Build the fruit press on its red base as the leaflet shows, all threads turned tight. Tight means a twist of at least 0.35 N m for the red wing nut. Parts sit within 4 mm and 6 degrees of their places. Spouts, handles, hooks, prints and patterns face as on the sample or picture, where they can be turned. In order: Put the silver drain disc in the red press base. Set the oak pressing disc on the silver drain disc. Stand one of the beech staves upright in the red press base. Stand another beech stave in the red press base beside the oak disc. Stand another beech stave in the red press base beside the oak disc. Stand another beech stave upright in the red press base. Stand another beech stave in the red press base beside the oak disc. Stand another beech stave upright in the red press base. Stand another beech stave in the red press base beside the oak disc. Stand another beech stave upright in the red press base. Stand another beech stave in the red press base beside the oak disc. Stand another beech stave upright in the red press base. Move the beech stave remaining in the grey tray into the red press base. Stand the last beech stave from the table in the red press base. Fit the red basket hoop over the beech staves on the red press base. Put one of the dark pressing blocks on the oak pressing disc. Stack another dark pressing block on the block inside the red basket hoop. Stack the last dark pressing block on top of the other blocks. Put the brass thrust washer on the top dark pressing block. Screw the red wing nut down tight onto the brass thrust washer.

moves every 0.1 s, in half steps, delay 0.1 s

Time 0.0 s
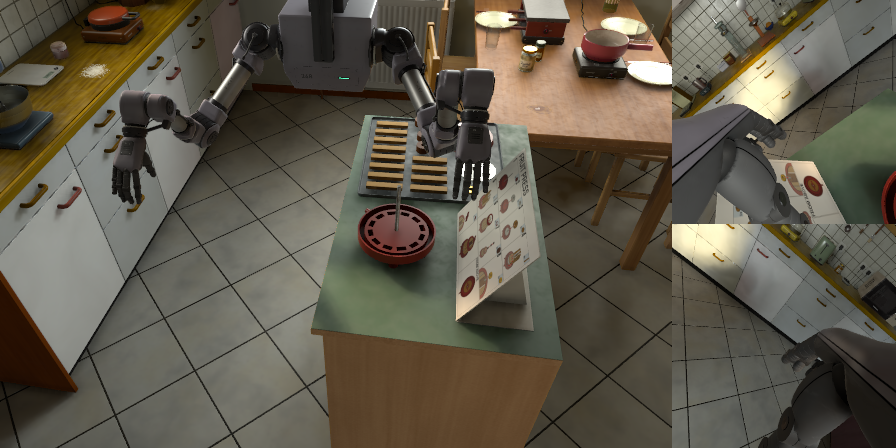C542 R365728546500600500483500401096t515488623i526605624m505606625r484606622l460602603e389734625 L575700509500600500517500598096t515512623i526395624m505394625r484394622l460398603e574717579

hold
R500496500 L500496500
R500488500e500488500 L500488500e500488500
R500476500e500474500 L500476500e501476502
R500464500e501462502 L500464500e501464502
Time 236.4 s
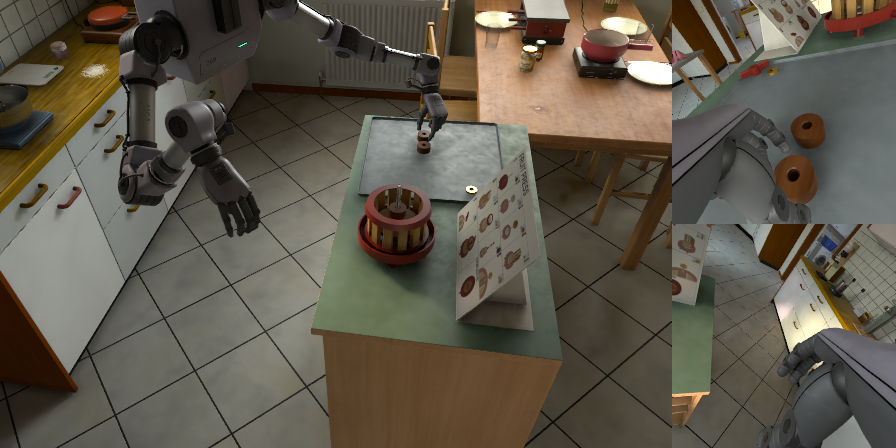C542 R449689467500600500569500428060t515509625i524584626m505584625r486584621l464584610e382699509 L580773673477596488450499587038t516491625i524419626m505456574r489460566l473462559e508694695

Lt499498500i499505500
L500500500t499498500i499505500
Lt500497500i500505500
Lt500497500i499505500
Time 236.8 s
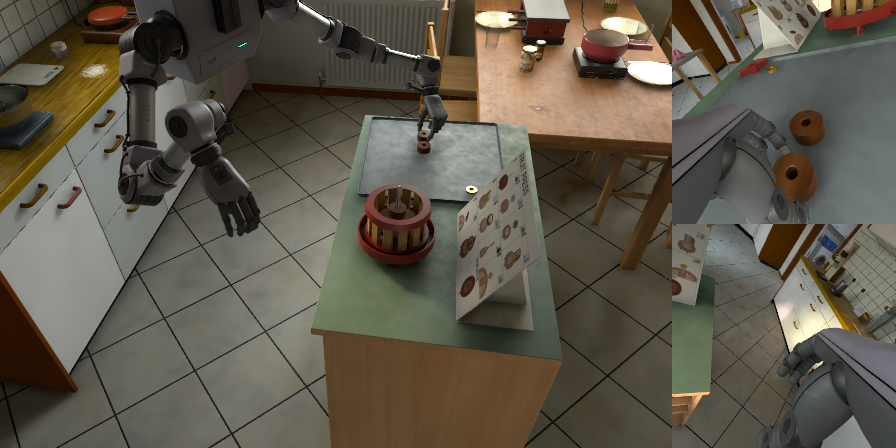C542 R449689467500600500569500428060t515509625i524584626m505584625r486584621l464584610e382699509 L580774673477597488450499587033t515488625i523424626m505456574r489460566l473462559e508694693

Lt500496500i499505500
L500498500t500501500i500501500
L500490500t501495499i500505499m500500499
L500480500t501489499i499510498m500500497r500500497l500500498
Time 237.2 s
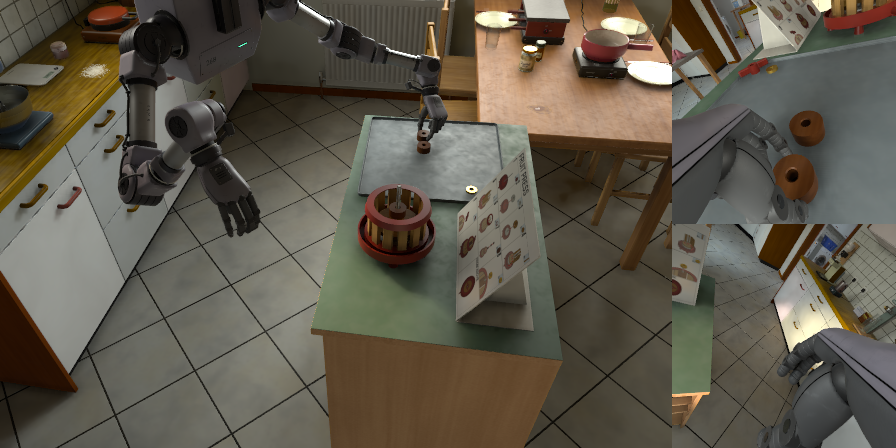C542 R449689467500600500569500428060t515509625i524584626m505584625r486584621l464584610e382699509 L580774673477597488450499587031t515488625i523427626m505456574r489460566l473462559e508694693

L499470502t501484498i499514497
L500464500m500500497r500500497l500500497
L500464500499500502500t502484498i499515496m500500497r500500497
L500470500m500500497r500500497l500500498
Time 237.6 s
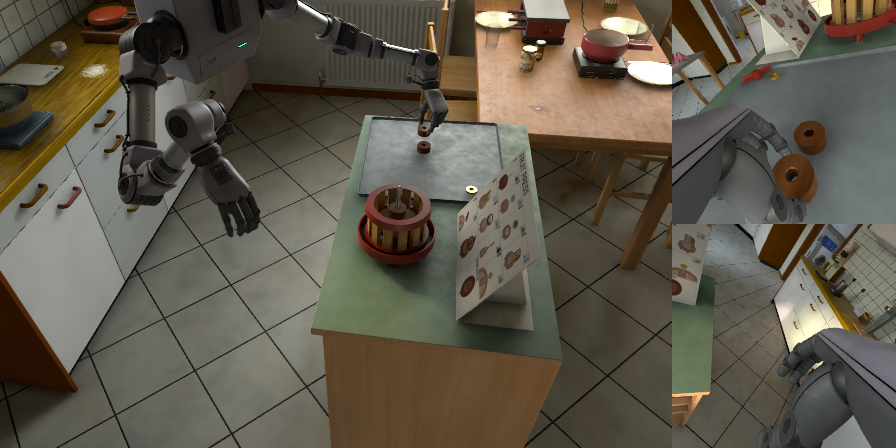C542 R449689467500600500569500428060t515509625i524584626m505584625r486584621l464584610e382699509 L580767673477597489450498587028t514485624i523429626m505456571r489460563l473462557e506693699

L500482500m500500497l500500498
Lm500500497r500499497l500500498
hold
Lt503484498m500500497r500499497l500499498
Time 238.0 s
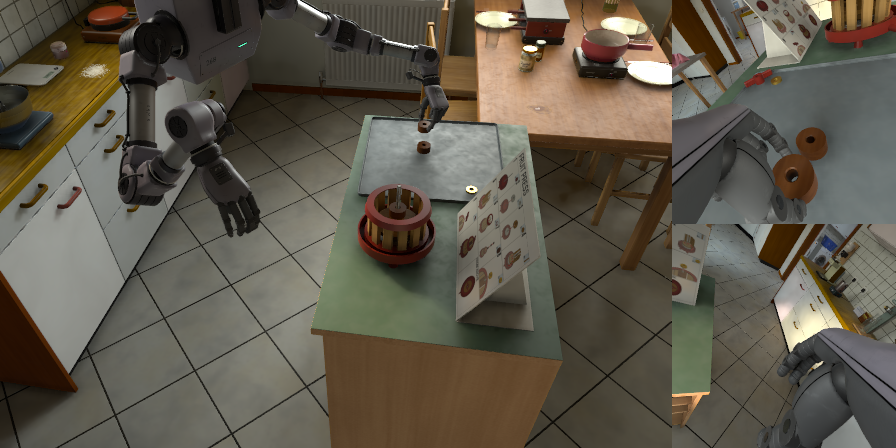C542 R449689467500600500569500428060t515509625i524584626m505584625r486584621l464584610e382699509 L579764673476596488450498587028t514485624i523429625m505456567r489459559l473462554e505692702

L499496497500502500500
L495484476500504500500
L489470452500506500500m500499498r500499499l500499498
L478458422500508500500
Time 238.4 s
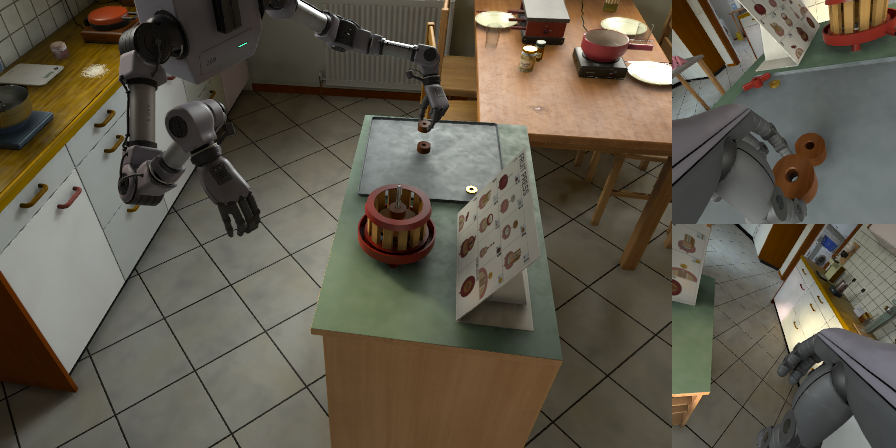C542 R449689467500600500569500428060t515509625i524584626m505584625r486584621l464584610e382699509 L579762669476596489452498588028t514485624i523429625m505456565r488459557l473461553e504692702

L472450402500512500500
L469446387500514500500
L470446385499514502500
L471450388499512502500
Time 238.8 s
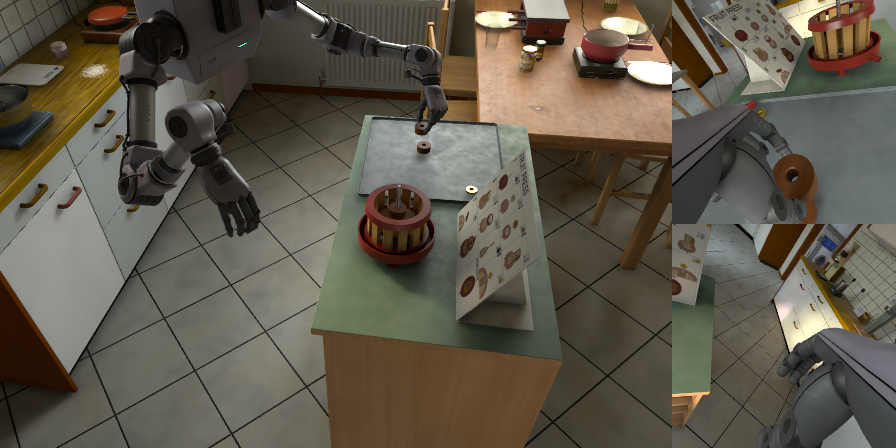C542 R449689467500600500569500428060t515509625i524584626m505584625r486584621l464584610e382699509 L573751649475597491460498591028t514485624i523429625m505455563r488458556l472461551e501695703

L469452382500512500500
L468456384500512500500
L470456385499514502500
L469456382499514502500
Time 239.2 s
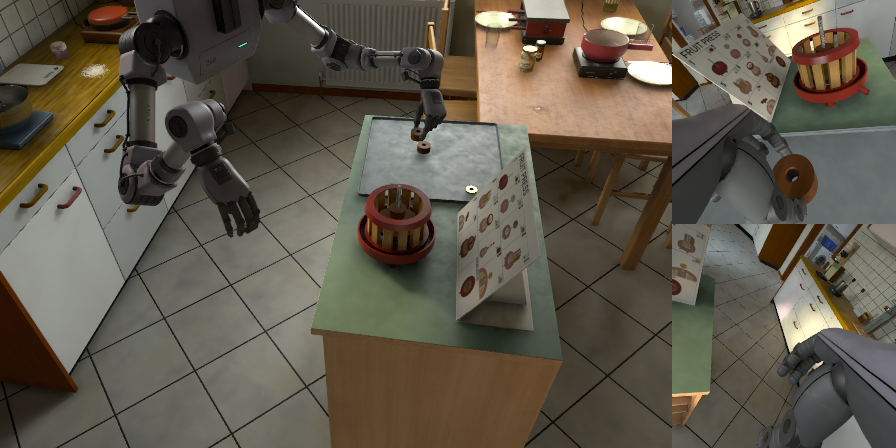C542 R449689467500600500569500428060t515509625i524584626m505584625r486584621l464584610e382699509 L566741624474596494468498595028t514485624i523429625m505455563r488458556l472461551e501703689

L469456382499512502500
L468460384500512500500
L469460382500514500500
L468462381500514500500
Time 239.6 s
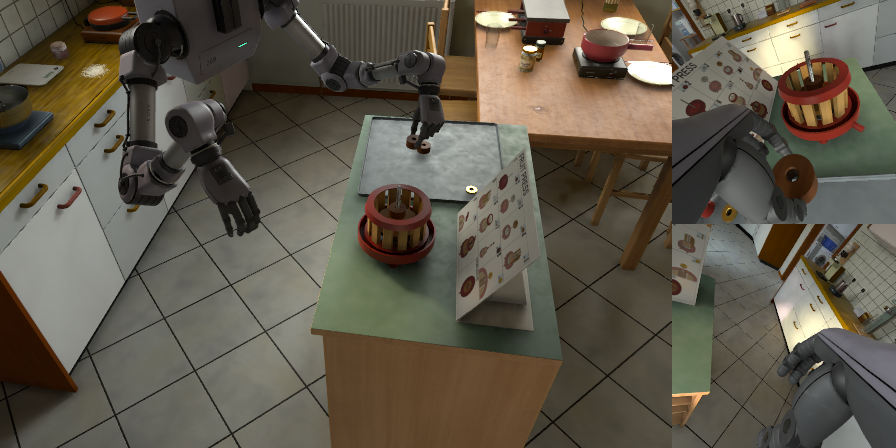C542 R449689467500600500569500428060t515509625i524584626m505584625r486584621l464584610e382699509 L560732599474596496477498597028t514485624i523429625m505455563r488458556l472461551e501709665

L468464384500512500500
L469466382500512500500t504484498r500499499l500499500
L470466381500514500500
L469466380500514500500
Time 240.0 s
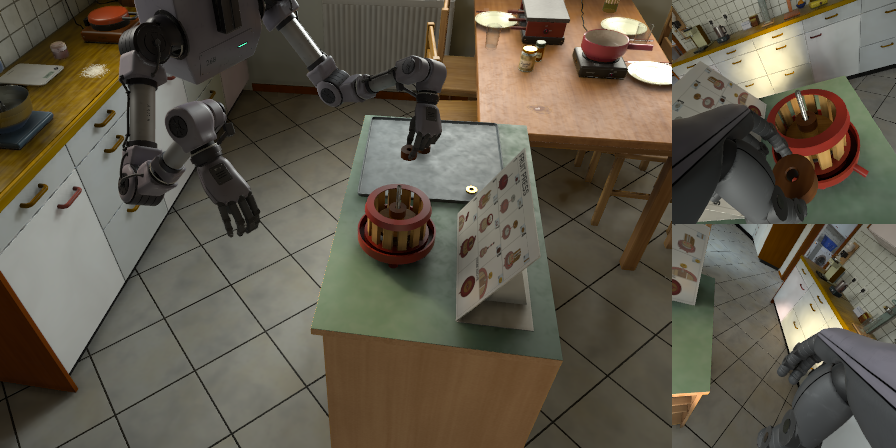C542 R449689467500600500569500428060t515509625i524584626m505584625r486584621l464584610e382699509 L553725574473596498487498599028t515486624i523429625m505455563r488457556l472460551e499707638

L466470380500514500500
L468476384500512500500
L471484388498512499500
L475496409498510499500
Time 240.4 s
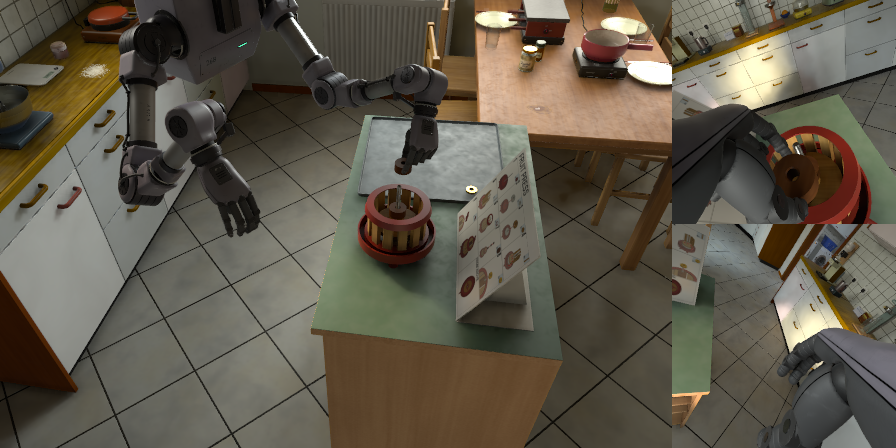C542 R449689467500600500569500428060t515509625i524584626m505584625r486584621l464584610e382699509 L546719549472596502497498600028t515486624i523429625m505455563r488457555l472460551e496696615

L483510439500506500500
L493512473
L499504490
hold
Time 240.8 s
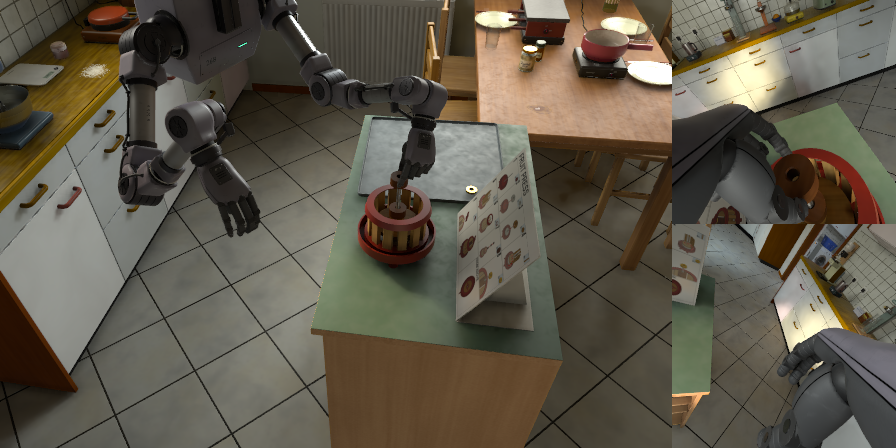C542 R449689467500600500569500428060t515509625i524584626m505584625r486584621l464584610e382699509 L543720538472596503501497600028t515486624i523429625m505455563r488457555l472460551e495689606

L500500500498500499500
hold
L500502500499500497500
L503506499500500496500
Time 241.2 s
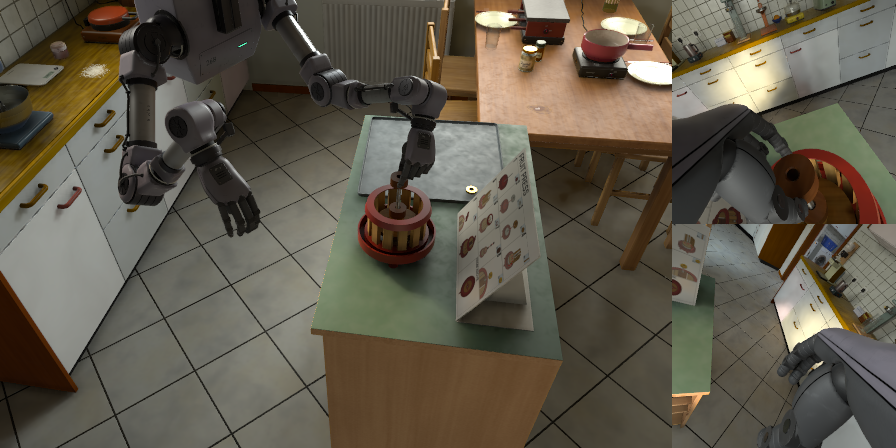C542 R449689467500600500569500428060t515509625i524584626m505584625r486584621l464584610e382699509 L543720537473596502501498600028t515486624i523429625m505455563r488457555l472460551e495689606

L503508499
L500510500
L499510502
L500510500
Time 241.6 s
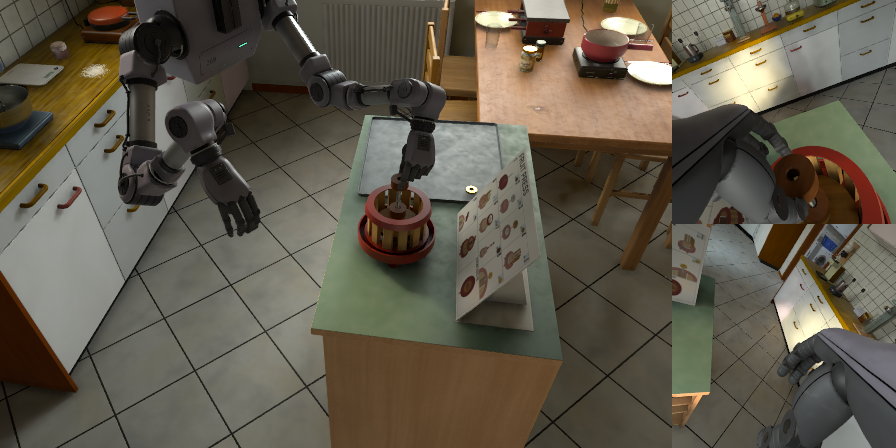C542 R449689467500600500569500428060t515509625i524584626m505584625r486584621l464584610e382699509 L543722537475597502501498600028t515486624i523429625m505455563r488457555l472460551e494689606

L502508501t501484498
L500508500
L500506500
hold
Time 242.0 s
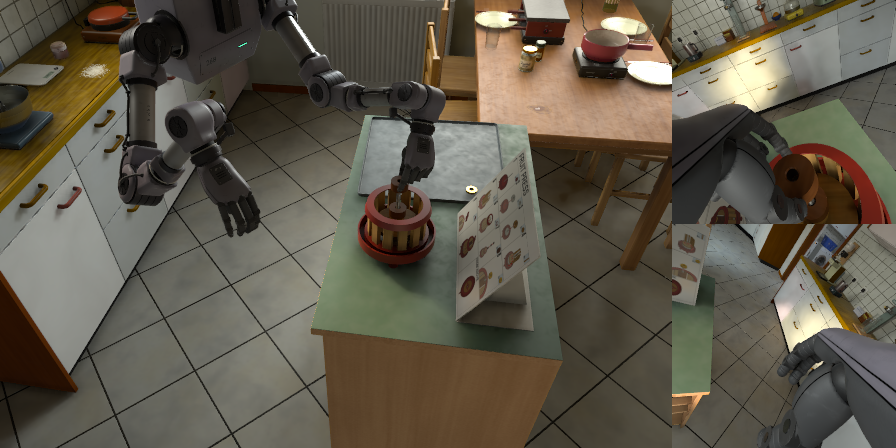C542 R449689467500600500569500428060t515509625i524584626m505584625r486584621l464584610e382699509 L543724537475597502501498600028t514485624i523429625m505455563r488457555l472460551e494690606

hold
hold
L500526500
L500554500
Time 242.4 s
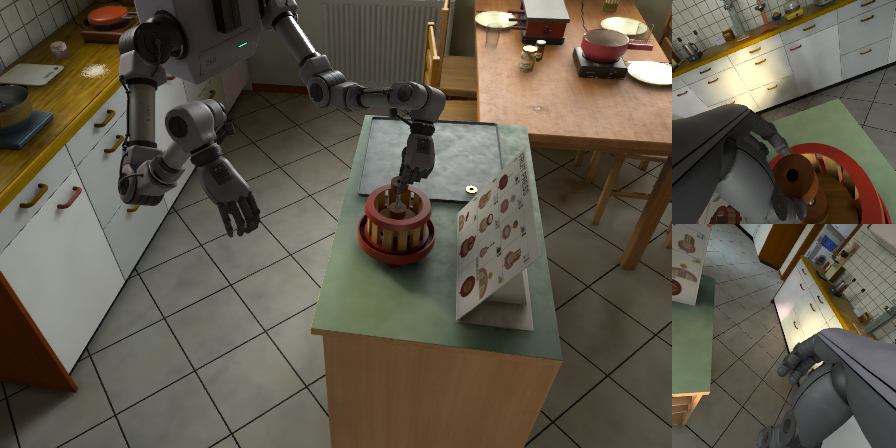C542 R449689467500600500569500428060t515509625i524584626m505584625r486584621l464584610e382699509 L543724537475597502501498600028t514485624i523429625m505455563r488457555l472460551e494690606

L499572502
L500568500
L500552500
L500530500
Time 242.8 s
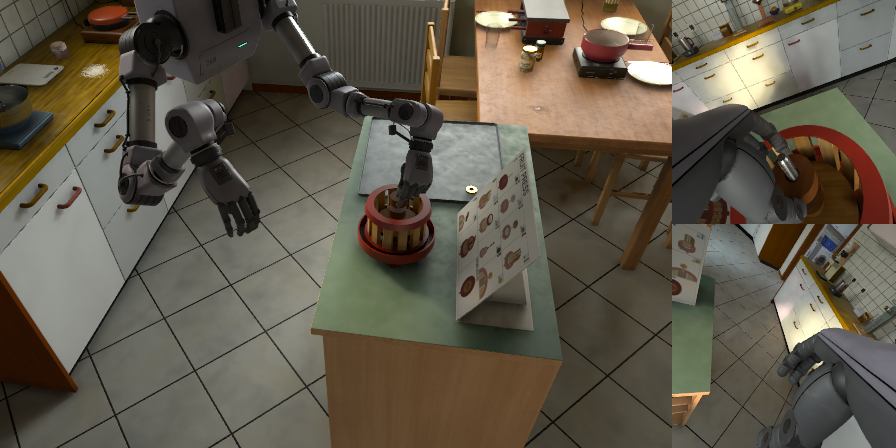C542 R449689467500600500569500428060t515509625i524584626m505584625r486584621l464584610e382699509 L543738537474597502501498600028t514485624i523429625m505455563r488457555l472460551e494692608

L501510498
L500504500t504484498
hold
hold
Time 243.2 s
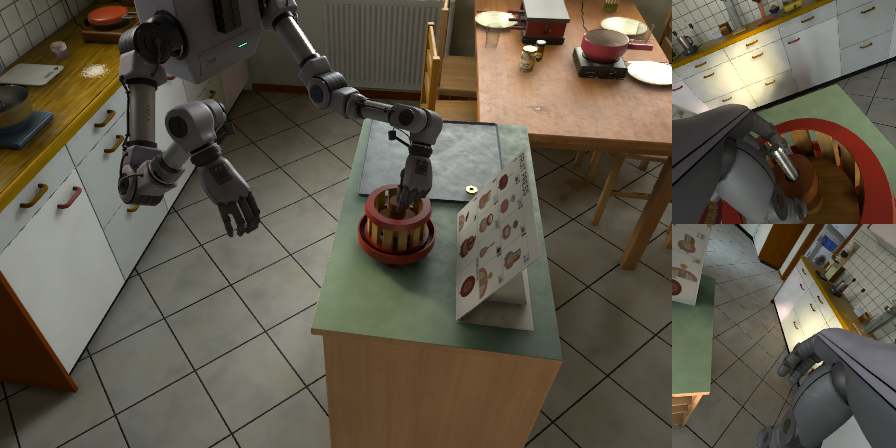C542 R449689467500600500569500428060t515509625i524584626m505584625r486584621l464584610e382699509 L543741537475597502501498600028t515486624i523429625m505455563r488457555l472460551e494692608

L500500500t502488499i499511498
L500502500t500496500i500504500
Lt499500500i500499500
Lt499501500
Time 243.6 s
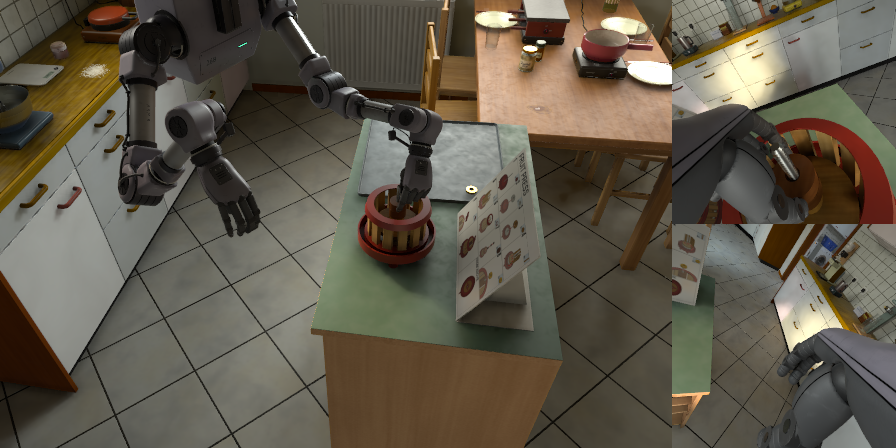C542 R449689467500600500569500428060t515509625i524584626m505584625r486584621l464584610e382699509 L543741537475597502501498600029t515486625i523428626m505455563r488457555l472460551e494692608

Lt500501500i500499500
L500498500t500501500
L500480500t500503500i500497500
L505462503t500506500i501492500m500501503r500501503l500501502
L532464517500496500500t500507500i501489500m500501507r500503506l500501504
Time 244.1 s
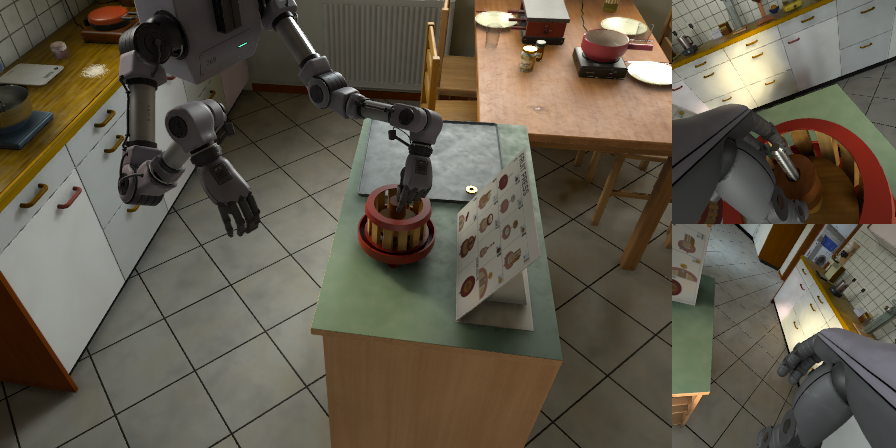C542 R449689467500600500569500428060t515509625i524584626m505584625r486584621l464584610e382699509 L543739538475597502501498600032t515488625i523426626m505455563r488457555l472460551e494692608

L564478538500494500500t501504500m500502507r500502507l500501504
L579494567500492500500t501500500m500500506r500502506l500501505
L573504589500490500500m500500505r500500505l500501504
L554518606499490502500l500501504
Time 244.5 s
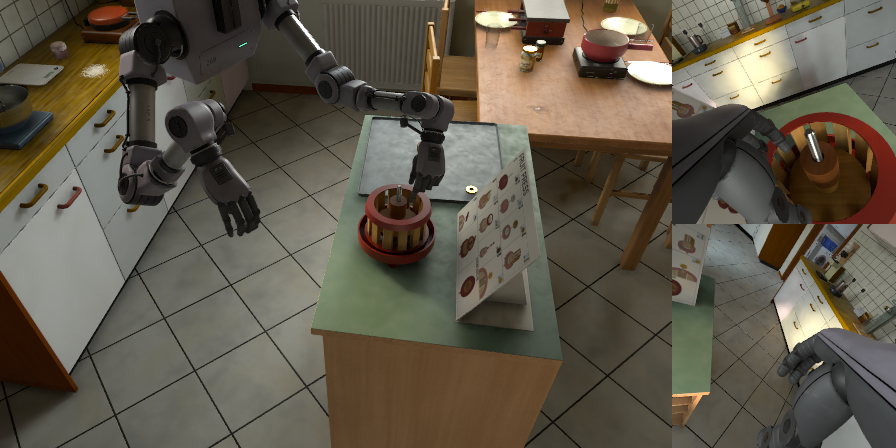C542 R449689467500600500569500428060t515509625i524584626m505584625r486584621l464584610e382699509 L554734545475597501497498600042t515494625i524416626m505457570r489460562l473461555e501690612

L535524611499490502500t500499500r500500502l500501502
L521532619500490500500
L509536619500492500500
L504540619500492500500
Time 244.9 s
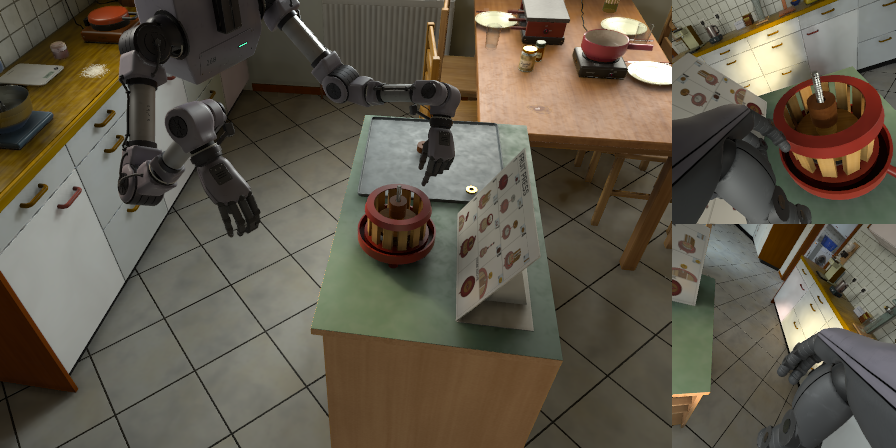C542 R449689467500600500569500428060t515509625i524584626m505584625r486584621l464584610e382699509 L563739568475597499490499599041t515492625i524415626m505457574r489460566l473462559e504699629

L503540620500490500500
L504540616500490500500
L505542617500490500500
L509542619499492502500
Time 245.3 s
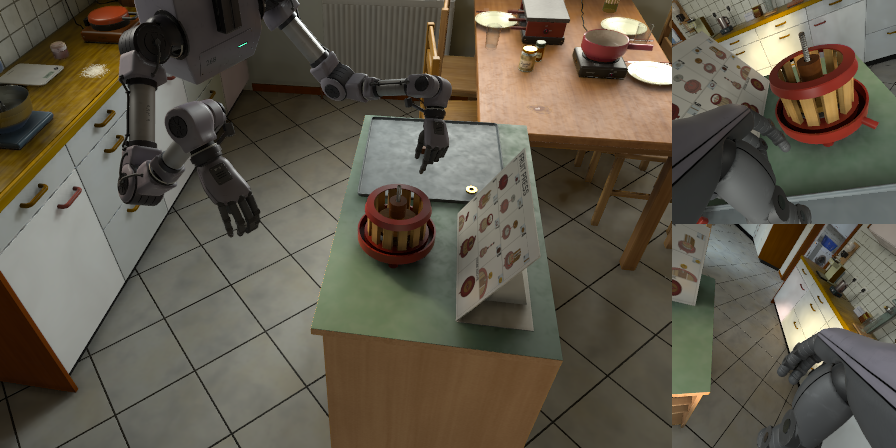C542 R449689467500600500569500428060t515509625i524584626m505584625r486584621l464584610e382699509 L564747593475597497483499599041t515492625i524415626m505457574r489460566l473462559e501708652

L511540615499492502500
L517540617500490500500
L519540613500490500500
L524540616500490500500
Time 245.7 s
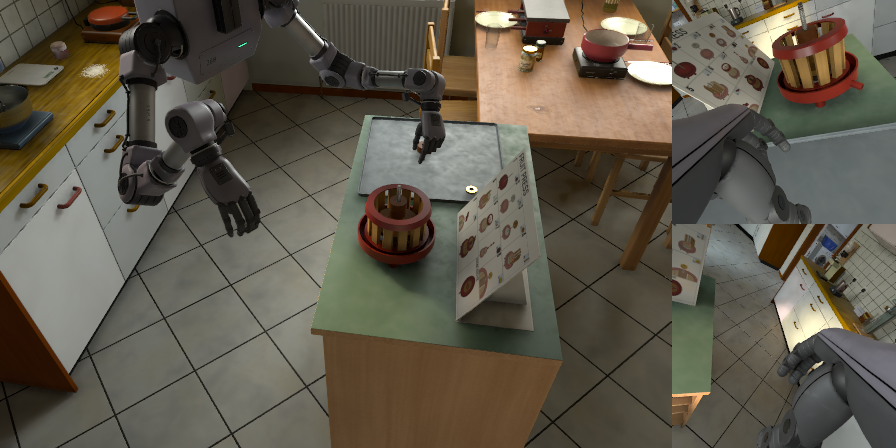C542 R449689467500600500569500428060t515509625i524584626m505584625r486584621l464584610e382699509 L566756618475597495477499597041t515492625i524415626m505457574r489460566l473462559e500708674

L529538612500492500500
L533538610500492500500
L537534603500492500500
L533528582500492500500
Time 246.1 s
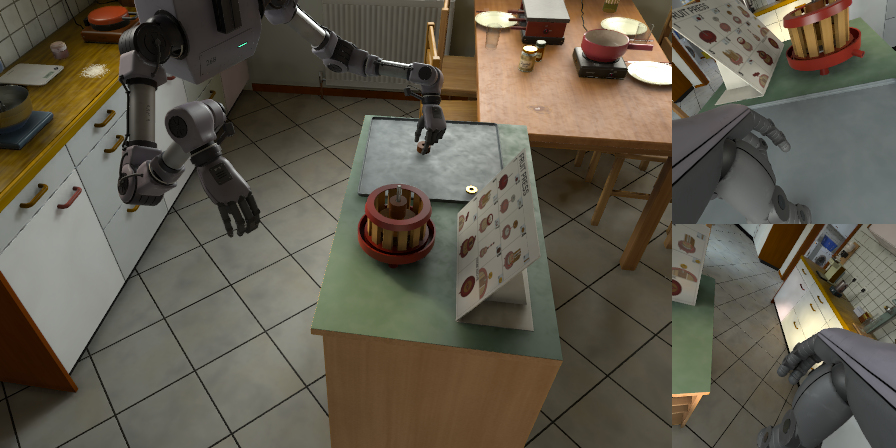C542 R449689467500600500569500428060t515509625i524584626m505584625r486584621l464584610e382699509 L572764642475597493470499595041t515492625i524415626m505457574r489460566l473462559e503702688

L525522556
L512512528503498499500
L506504510
hold
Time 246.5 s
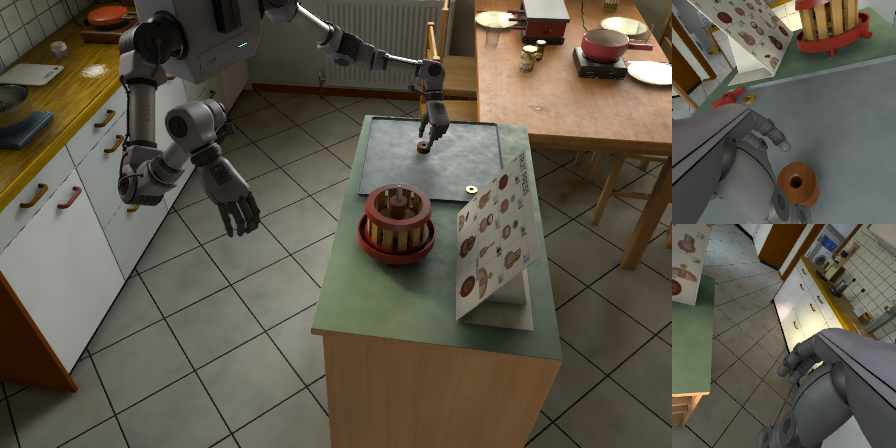C542 R449689467500600500569500428060t515509625i524584626m505584625r486584621l464584610e382699509 L577769655475597492467499594041t515492625i524415626m505457574r489460566l473462559e507698688

L501500498500500500500
L498500499
hold
hold
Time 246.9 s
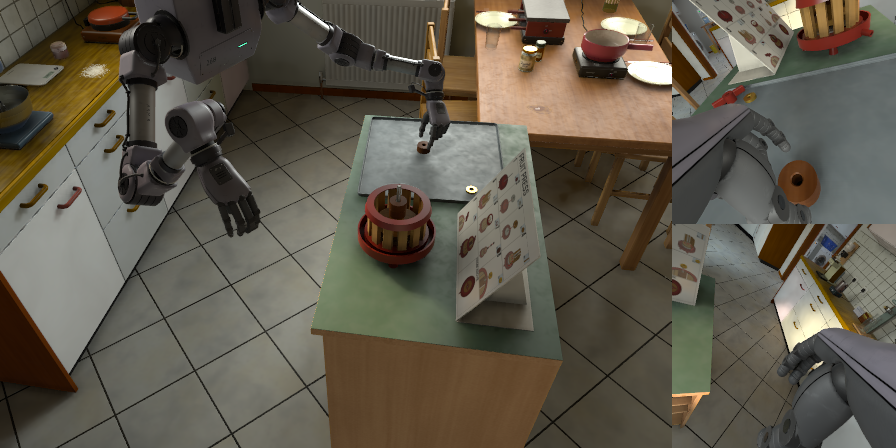C542 R449689467500600500569500428060t515509625i524584626m505584625r486584621l464584610e382699509 L577769655476597492466499594041t515492625i524415626m505457574r489460566l473462559e507698688

L500518500t500501500i500501500
L498534499t500497500i500504500
L498530496
L501512498i500504500
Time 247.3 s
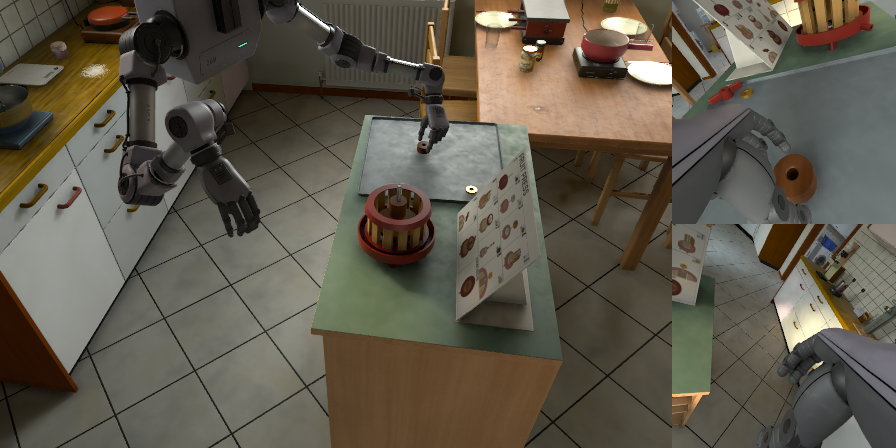C542 R449689467500600500569500428060t515509625i524584626m505584625r486584621l464584610e382699509 L577773655475597492466499594039t515491625i524417626m505457574r489460566l473462559e508698685

Lt500498500i500505500
Lt500498500i500505500
Lt500497500i500505500
L500500500i499506500
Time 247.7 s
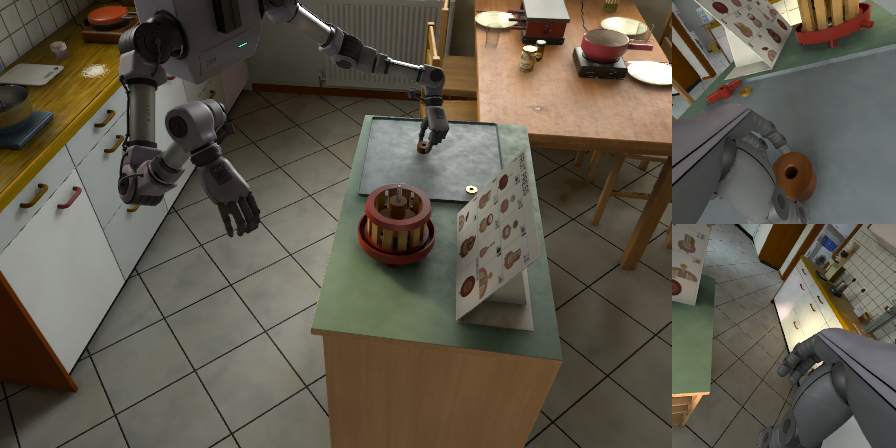C542 R449689467500600500569500428060t515509625i524584626m505584625r486584621l464584610e382699509 L577774655476597492466499594034t516488625i523423626m505457574r489460566l473462559e509698684

Lt499497500i499506500
L500498500t499496500i499506500
L500490500t500501500i500501500
L500480500t501495499i500506498
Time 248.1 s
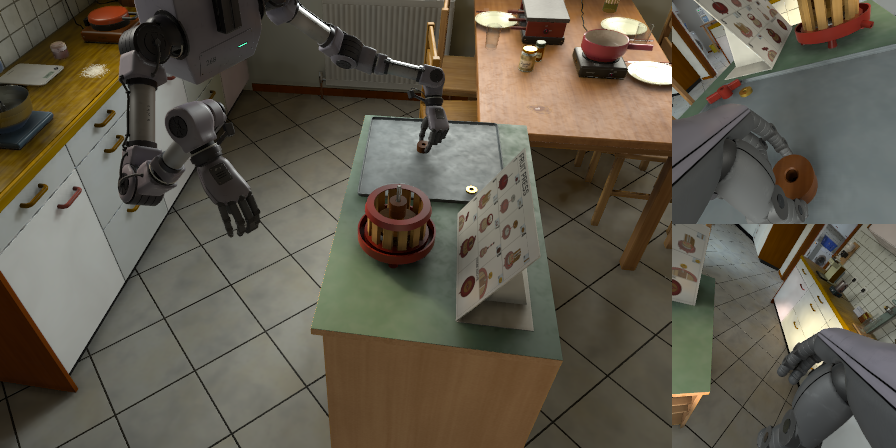C542 R449689467500600500569500428060t515509625i524584626m505584625r486584621l464584610e382699509 L577774655476597492466499594029t514487625i523428626m505457574r489460566l473462559e509698684

L499470502t501489498i499511497m500500497r500500497l500500498
L500464500t501484498i499514496
L500464500499500502500m500500497r500500497l500500497
L500470500t502484498i499514497m500500497r500500497
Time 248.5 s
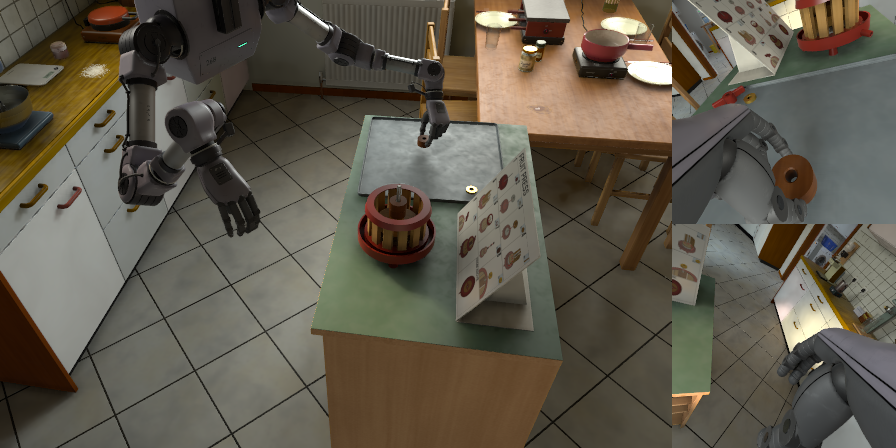C542 R449689467500600500569500428060t515509625i524584626m505584625r486584621l464584610e382699509 L577767655476597493466499594027t514485624i523430625m505457571r489460563l473462557e507698689

L498484499m500500497l500500498
L498494499t503485498m500500497r500500497l500500498
hold
Li499515496m500500497r500499497l500499498
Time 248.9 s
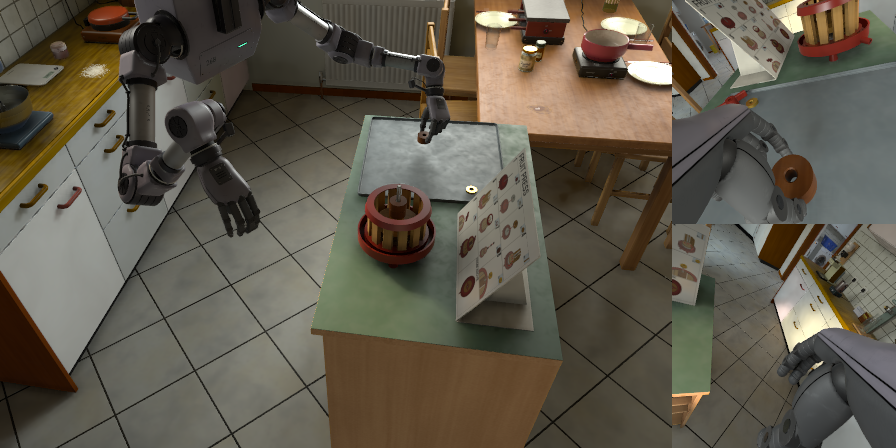C542 R449689467500600500569500428060t515509625i524584626m505584625r486584621l464584610e382699509 L577764655475597492466499594027t514485624i523429626m505457568r489460560l473462555e506697691

L500498496
L495488476500502500500m500500497r500499498l500499498
L487474451500504500500
L476456426500506500500m500499498r500499498l500499498
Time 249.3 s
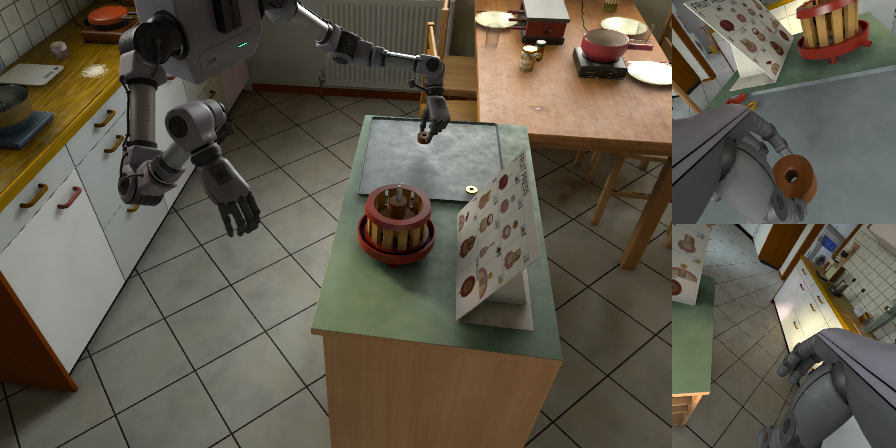C542 R449689467500600500569500428060t515509625i524584626m505584625r486584621l464584610e382699509 L576762652475597493467499594027t514485624i523430626m505457565r488459557l473461553e506698691

L470442408502510501500
L466438401502510501500
L467436395500510500500
L465440394500510500500
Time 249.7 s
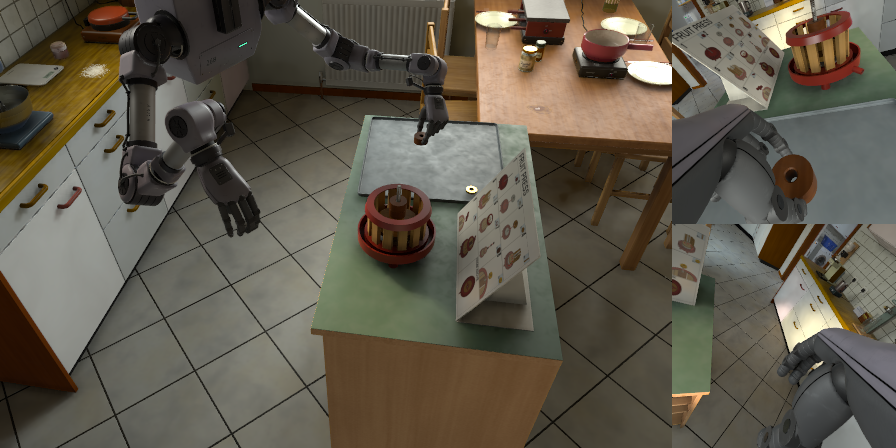C542 R449689467500600500569500428060t515509625i524584626m505584625r486584621l464584610e382699509 L570750632475597495473498596028t514485624i523430626m505456563r488458556l472460551e503702688

L467444390500510500500
L468450388500510500500
L466452387499510502500
L468454388501508503500
